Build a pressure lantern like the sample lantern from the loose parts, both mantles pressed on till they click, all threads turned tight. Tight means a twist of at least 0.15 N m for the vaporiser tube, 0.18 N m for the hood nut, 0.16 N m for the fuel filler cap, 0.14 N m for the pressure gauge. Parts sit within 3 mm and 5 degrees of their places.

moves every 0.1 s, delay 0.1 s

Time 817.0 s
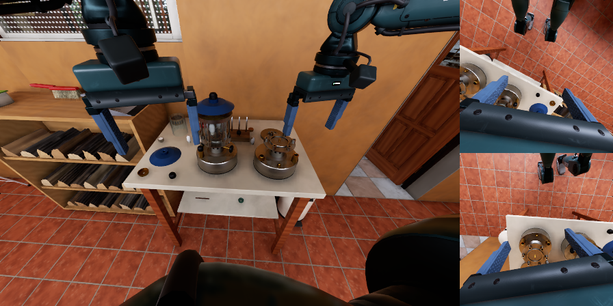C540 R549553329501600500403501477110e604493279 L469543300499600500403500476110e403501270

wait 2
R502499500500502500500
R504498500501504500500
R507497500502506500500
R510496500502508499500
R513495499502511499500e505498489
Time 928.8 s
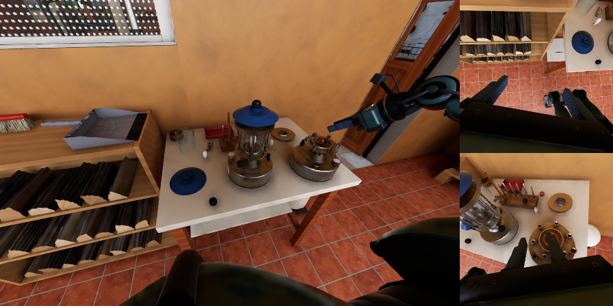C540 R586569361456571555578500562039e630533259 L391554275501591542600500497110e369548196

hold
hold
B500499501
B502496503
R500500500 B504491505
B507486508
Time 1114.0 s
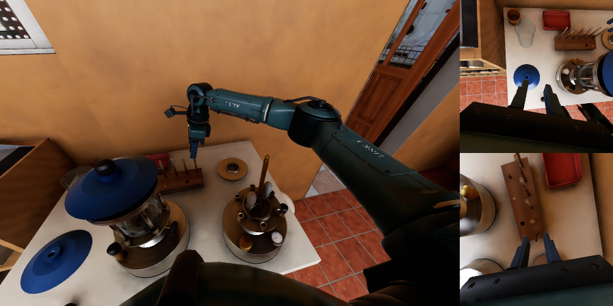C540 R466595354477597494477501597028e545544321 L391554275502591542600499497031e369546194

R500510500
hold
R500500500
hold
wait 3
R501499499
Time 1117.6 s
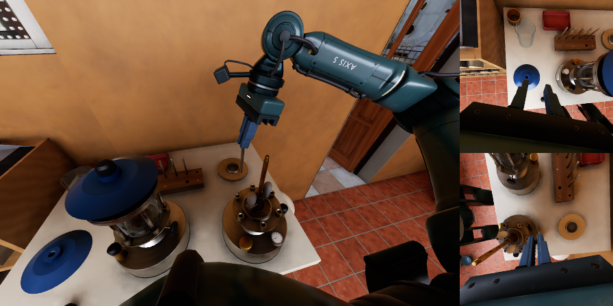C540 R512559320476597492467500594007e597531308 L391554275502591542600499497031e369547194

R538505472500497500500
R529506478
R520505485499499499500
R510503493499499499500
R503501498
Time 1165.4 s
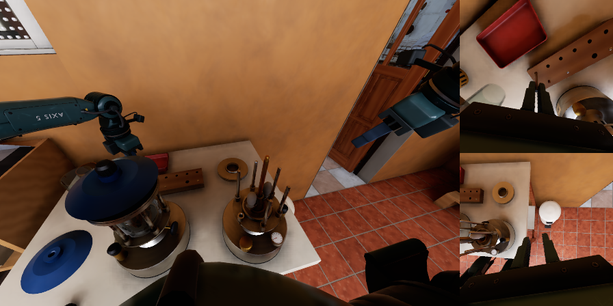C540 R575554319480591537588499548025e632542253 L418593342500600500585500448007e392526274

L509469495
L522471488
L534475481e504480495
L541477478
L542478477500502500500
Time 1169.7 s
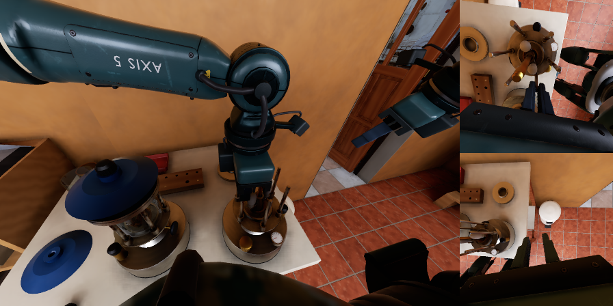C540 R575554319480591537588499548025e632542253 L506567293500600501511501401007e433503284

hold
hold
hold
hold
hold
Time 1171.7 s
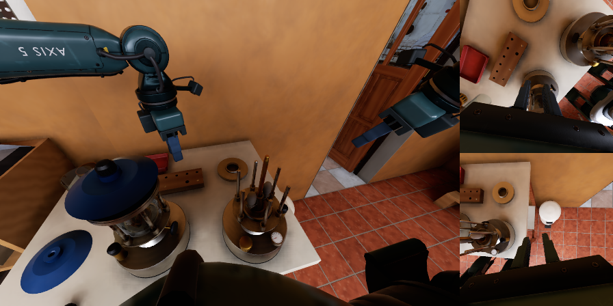C540 R575554319480591537588499548025e632542253 L461565321500600500559500420025e401508274

L450513517500486501500
L450514516500485501500
L450515514500485501500
L451515513501486500500
L450515512501486500500e485508489
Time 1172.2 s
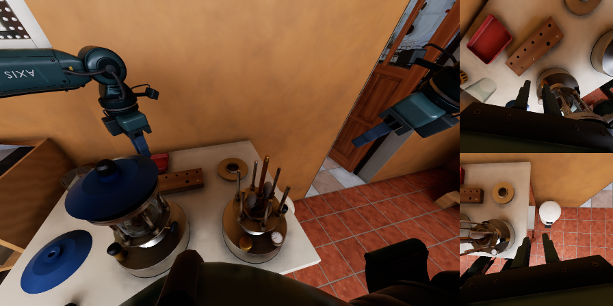C540 R575554319480591537588499548025e632542253 L434572330500600500579500438025e391515268

L449515510500485501500
L449515508500485501500
L450516505500485500500
L449517503500485500500
L449517501500486501500
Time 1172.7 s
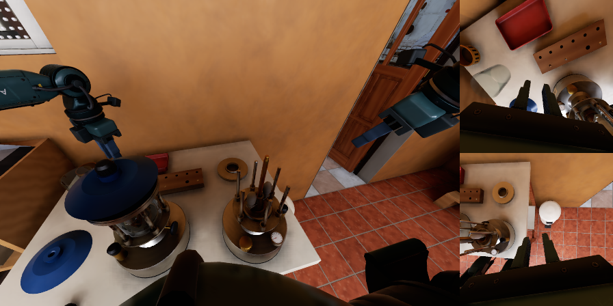C540 R575554319480591537588499548025e632542253 L407581334501600500593499463025e384521263

L449517499501486501500
L450517498501485501500
L451517497500486500500
L455515497500487500500e496507498
L465512498500490501500
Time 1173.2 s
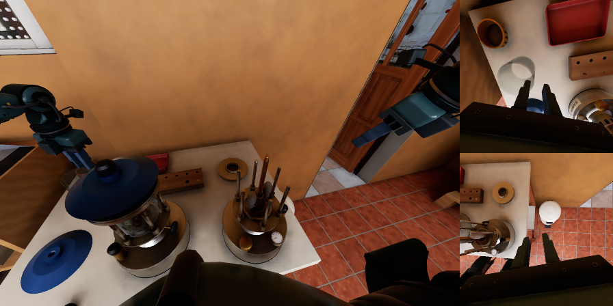C540 R575554319480591537588499548025e632542253 L381590333501600500599499488025e379527259

L475507499501493501500
L487504499
L496502500500499500500
hold
hold
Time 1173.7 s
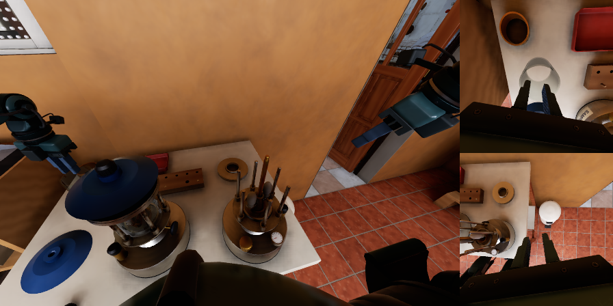C540 R575554319480591537588499548025e632542253 L372593333500600500600500497025e379528259

hold
L500499500500500500540
L500499500500500500540
L500500500500500500540
L500500500500500500540
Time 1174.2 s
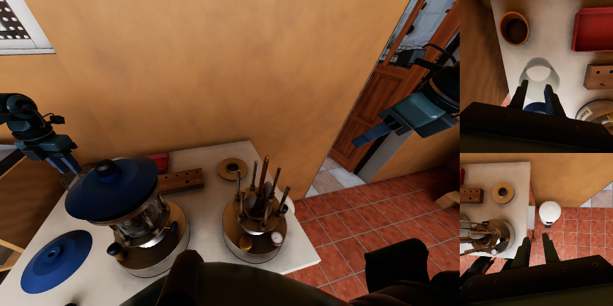C540 R575554319480591537588499548025e632542253 L372593333500600500600500497042e379528259

L500500500500500500540
L500500500500500500540
L500500500500500500540
L500500500500500500540
hold
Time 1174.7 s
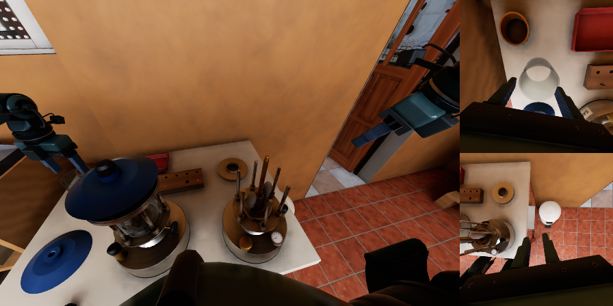C540 R575554319480591537588499548025e632542253 L372593333500600500600500497083e379528259

hold
hold
hold
L501501500
L503507499
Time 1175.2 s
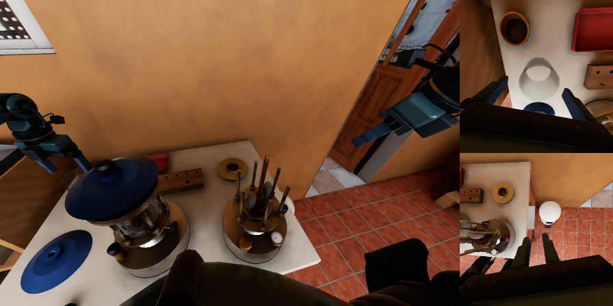C540 R575554319480591537588499548025e632542253 L372593333500600500600500497109e379528259

L505513499
L504515499
L503513500
L501509500
hold
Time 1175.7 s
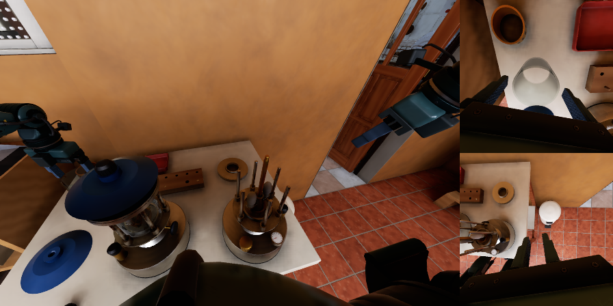C540 R575554319480591537588499548025e632542253 L374599333500600500600500497109e379531260

hold
hold
hold
L500500500500500500474
hold
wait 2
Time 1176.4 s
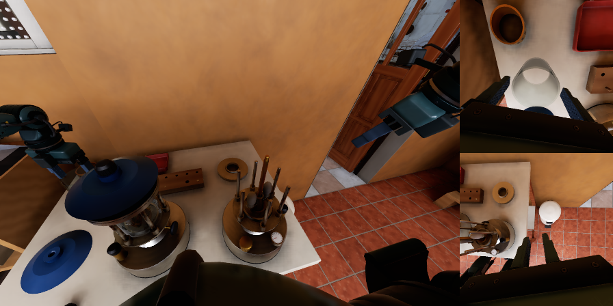C540 R575554319480591537588499548025e632542253 L374599333500600500600500497093e379531260

hold
hold
L500500500500500500493
L500500500500500500504
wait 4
L501490500
L504479500
L516468502500499500500
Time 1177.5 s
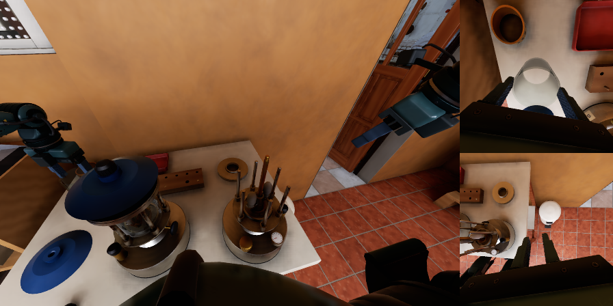C540 R575554319480591537588499548025e632542253 L374595333500600500600500497088e379529259

L529464504
L538463505500499500500
L541464505500499500500
L542465505500498500500
L542464505e514480509
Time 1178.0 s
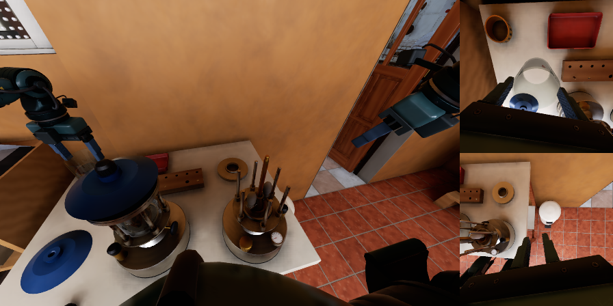C540 R575554319480591537588499548025e632542253 L393577335499600500600501500088e383520261

L542464505500499500500e517478510
L542465504500499500500
L543466502
L543467500500499499500
L545469499500498499500
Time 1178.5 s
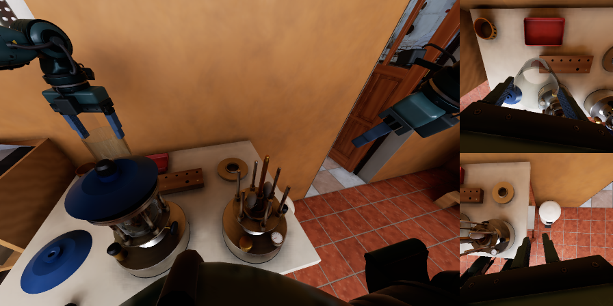C540 R575554319480591537588499548025e632542253 L416558336500600500600500501088e392510266

L546471497
L547472494500499500500
L548473492e523481506
L548476491500499500500e524481505
L548477490
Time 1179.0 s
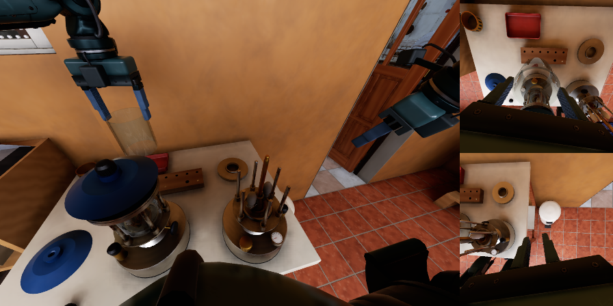C540 R575554319480591537588499548025e632542253 L441544333499600500600501504088e404500270

L548477490500499500500
L548477489500499500500
L549477489500499499500
L549477489500498499500
L548477489
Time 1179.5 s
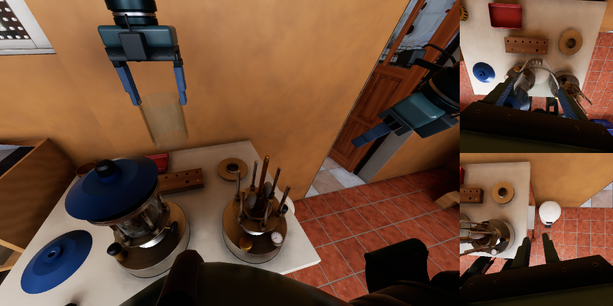C540 R575554319480591537588499548025e632542253 L467532327500600500600500507088e419493273

L549477489500499500500
L548477490500499500500
L548477489
L548478488500499500500e545492496
L548480487
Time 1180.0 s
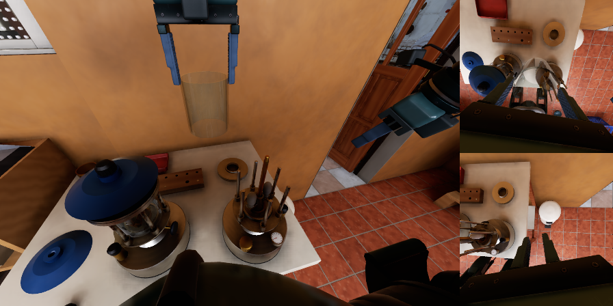C540 R575554319480591537588499548025e632542253 L493520321499600500600501508088e441488273

L547485481500499500500
L544492474500498499500
L537503467
L528511464500499500500
L517512469500499500500
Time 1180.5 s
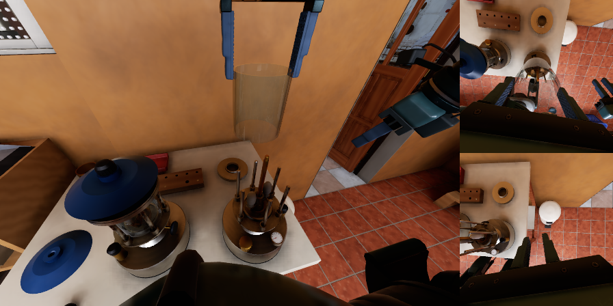C540 R575554319480591537588499548025e632542253 L514518307499600500599501511088e454485269

L509510478
L503506489
hold
hold
L499499500
hold
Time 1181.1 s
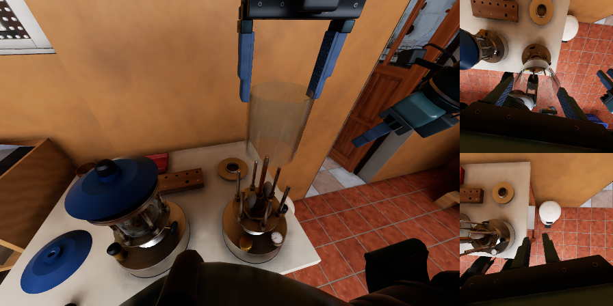C540 R575554319480591537588499548025e632542253 L517521301500600500599500511088e452483268

hold
hold
L500508500
L500518500
L500528500
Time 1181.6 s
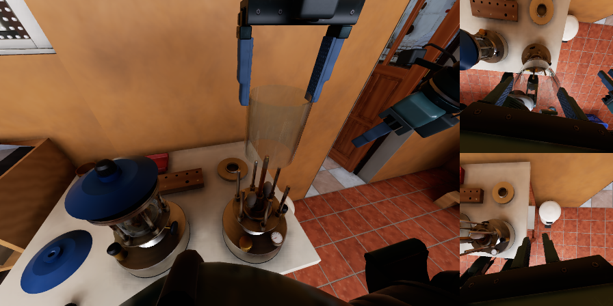C540 R575554319480591537588499548025e632542253 L516525301500600500599500511088e451484269

L500533500e493503505
L500536500
L500535500
L500536500
L499536500
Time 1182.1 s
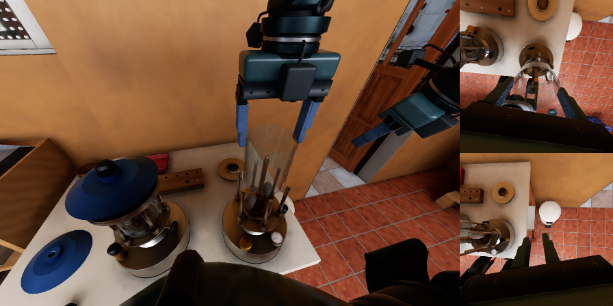C540 R575554319480591537588499548025e632542253 L516544301500600500599500512088e448487273

L500536499
L500534499
L500528499
L500520500
L500511500
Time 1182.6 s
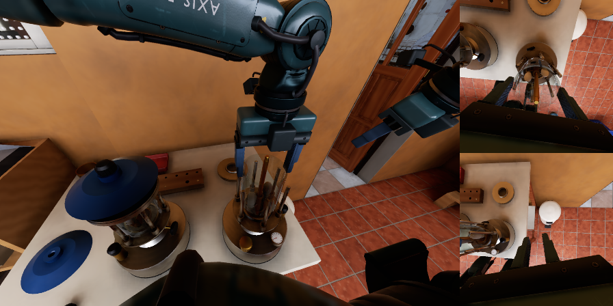C540 R575554319480591537588499548025e632542253 L516561301500600500599500512088e448492277

L500503500
hold
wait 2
L500503500
L500507500500500501500
L500508500
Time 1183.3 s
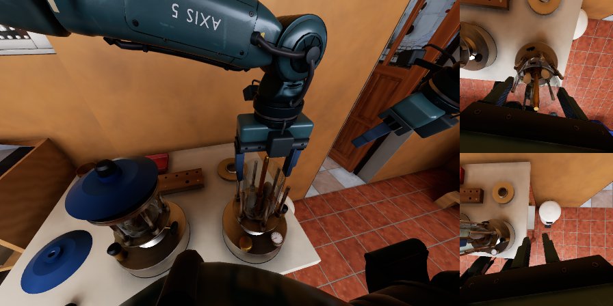C540 R575554319480591537588499548025e632542253 L516563301499600500599501512088e448492277

L500507500
hold
hold
hold
L500502499
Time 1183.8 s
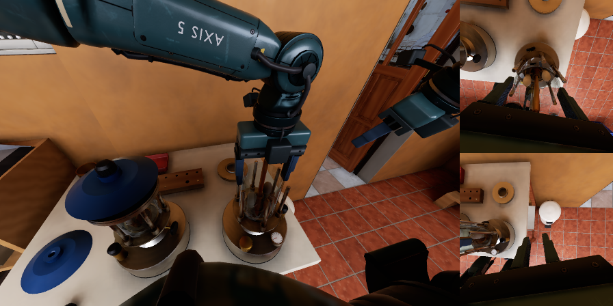C540 R575554319480591537588499548025e632542253 L516565301499600500599501512088e448493278

L500505500
L500507500
L500506500
L500503500
hold
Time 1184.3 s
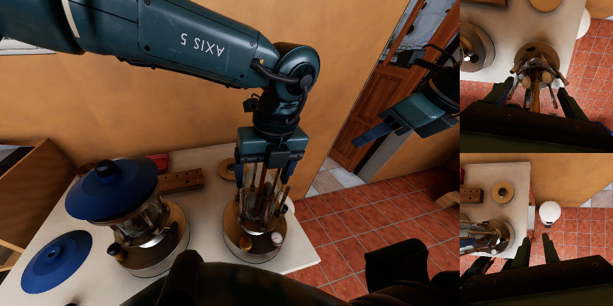C540 R575554319480591537588499548025e632542253 L516568301499600500599501512088e449494278

hold
L500500500501500500512
hold
L500500500500500500500
hold
hold
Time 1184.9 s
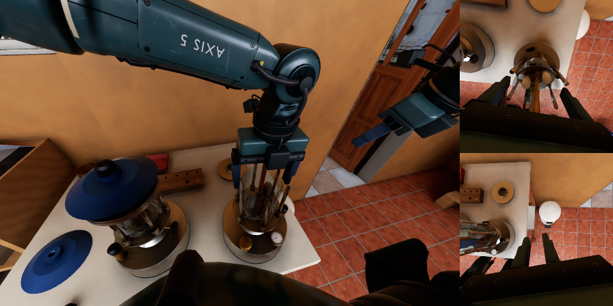C540 R575554319480591537588499548025e632542253 L516568301499600500599501512100e449494278

hold
R494505504499499500540 L500490500
R486511509498499499540 L499479500
R477519514496498498540 L495468500501500500500
R470524518495497497540 L491460498502501500500
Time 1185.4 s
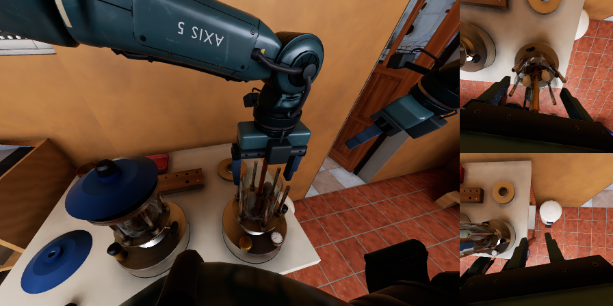C540 R571558322481592535587500549043e631541259 L516562301499600500599501512100e447491276

R467527521495496497534 L486454498504501500500
R465529521495496497500 L481454497505502500500e481480479
R464530521495497497500 L471460495505502500500
R464529521496497497500e478499543 L462470493505502500500
R464528522496496497500e476499541 L455483492505502500500
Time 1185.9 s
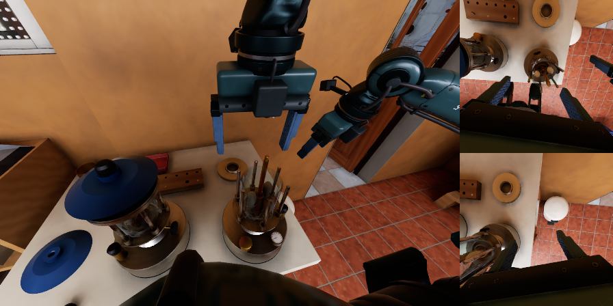C540 R552573333484596525584500555082e621539283 L505540299499600509600500509100e434482266

R465528522495496497500e473501540 L451493491504501501500
R465529522495497497500e468504540 L449498490504501501500
R465529522496497497500e466506537 L449499490504501501500
R464528521496496497500e464508535 L448499489504501500500
R465528521495496497500e462508531 L448499489504501501500
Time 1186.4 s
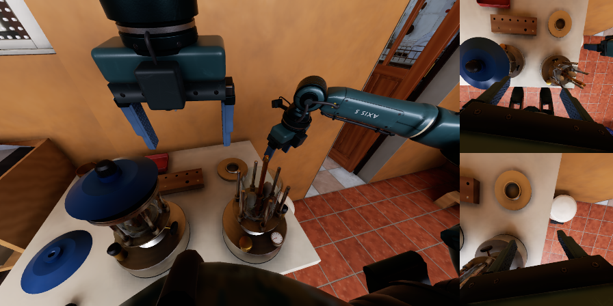C540 R534588344489598515580500560082e604542304 L479537293499598518600500506100e408483253

R465528522496496497500 L449500490504502501500
R465528522496497496500 L449500490504501501500
R465529521496497496500 L449500490503501501500
R466528522496496497500 L449500490504501501500
R467527521496496497500 L449501489504501501500e465531464
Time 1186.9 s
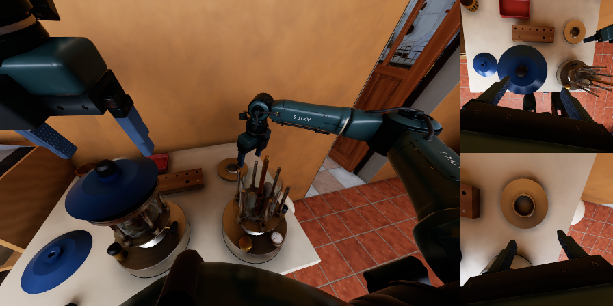C540 R515604356496600506575500566082e580548317 L451537288499597525600500503100e384495237

R470525519496497497500 L449503489504501500500e468535463
R477520515497498498500 L449506489504502500500e472539464
R484513511499498499500 L449510490504501501500
R492506506500499499500 L451513490504501501500
L451515490504501501500
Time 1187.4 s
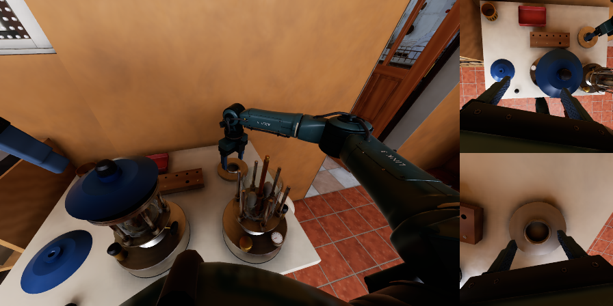C540 R502614364500600500572500569082e563552321 L424540282500594533600500501100e369517217

L451518490504501501500
L453519490504501501500
L455519490504501501500
L458518491503501501500
L467515493502501500500
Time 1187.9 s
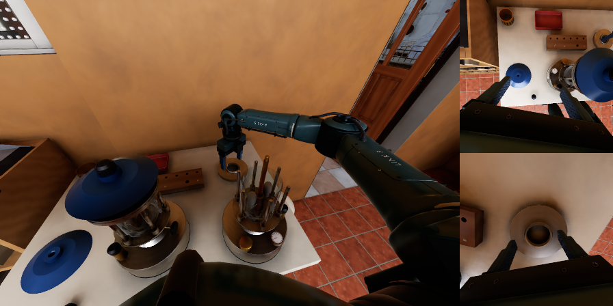C540 R502614364500600500572500569082e563551321 L399550277501591540600500498100e367543200

L478510496502500500500
L489505498
hold
hold
hold
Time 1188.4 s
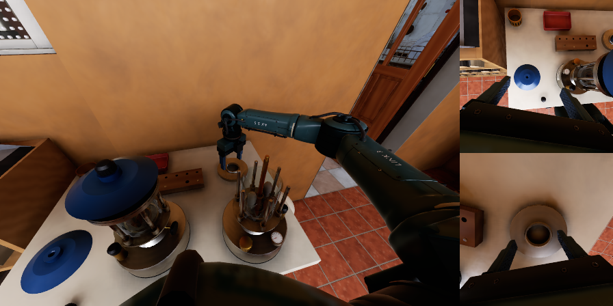C540 R502614364500600500572500569082e563551321 L391554275501591542600500498100e369549196

hold
R502506500
R503513500
R504516500
R502513500
R501508499
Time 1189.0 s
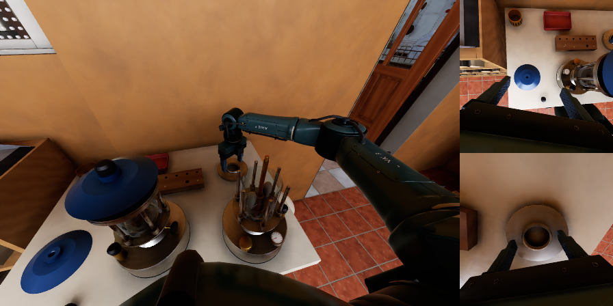C540 R503619364500600500572500569082e563554320 L391554275501591542600500498100e369548196

hold
hold
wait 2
R500500501500500501476
hold
R500500500
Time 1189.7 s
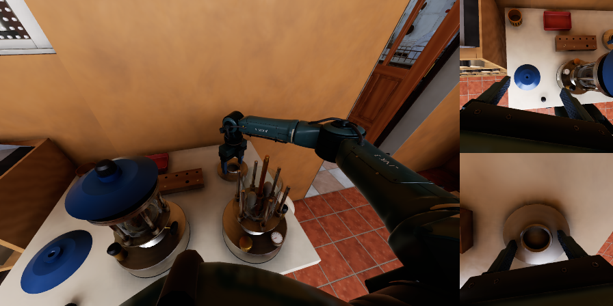C540 R503620364500600500572500569077e564554320 L391554275501591542600500498100e369548196

hold
hold
hold
R500500500500500499492
hold
hold
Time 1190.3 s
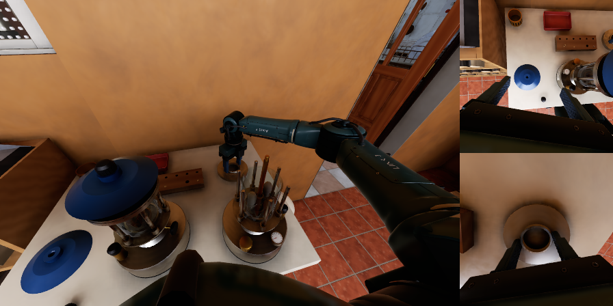C540 R503620364500600500572500569063e564554320 L391554275501591542600500498100e369548196

R500491500
R501479500
R500465499500498500500
R500456496500496501500
R501450495500495500500
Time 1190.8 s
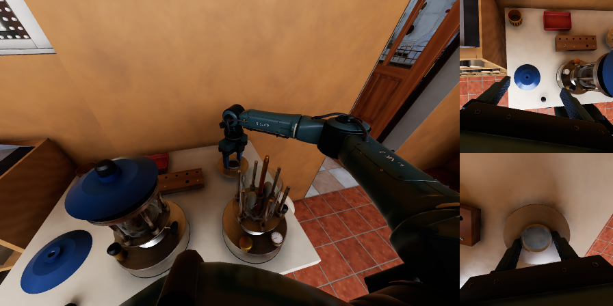C540 R503610363500600500571500571063e566548321 L391554275501591542600500498100e369548196

R501448494500495500500
R502448492500494500500
R503449488500494500500
R503451483499494500500
R504453478499494500500
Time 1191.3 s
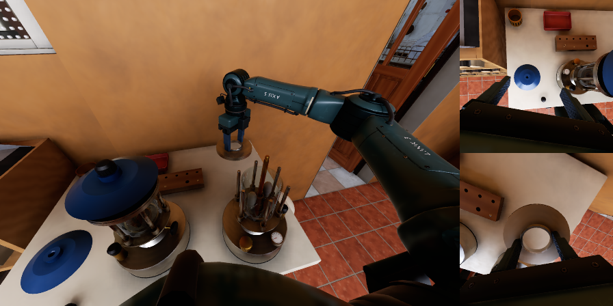C540 R504582358500600501563500577063e569536320 L391554275501591542600500498100e369548196

R506456473500494500500
R506458469500495500500e515473492
R506461466500495500500e515468490
R507462464500495500500e515466487 Le500503503
R508463463499495500500e513470487
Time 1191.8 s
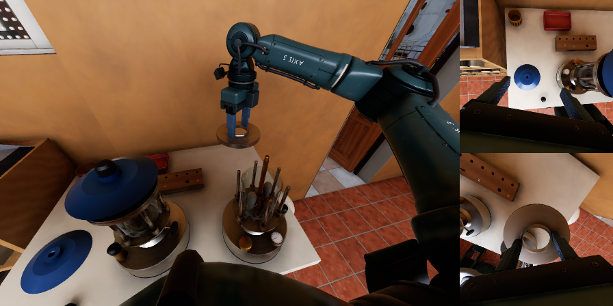C540 R507560343500600501555500583063e577521316 L392554275501591542600500498100e369549197

R508464463499495500500e512469485
R507464462499494500500e511467482
R507466461500494500500e511469481
R508473457500495500500e512479484
R509482453499495500500e513487487
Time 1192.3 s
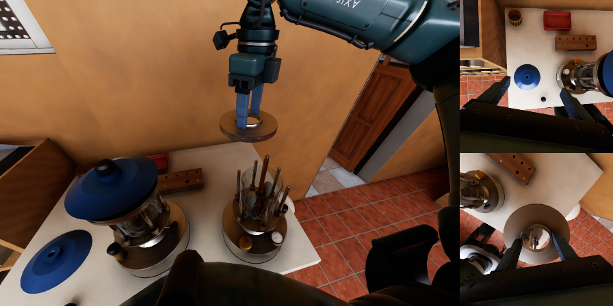C540 R511543325500600501547500588063e582508308 L392554275501591542600500498100e369549197

R510494451499495500500 L500500500
R509504453499495500500
R506517468499496500500
R502527485
R500533497
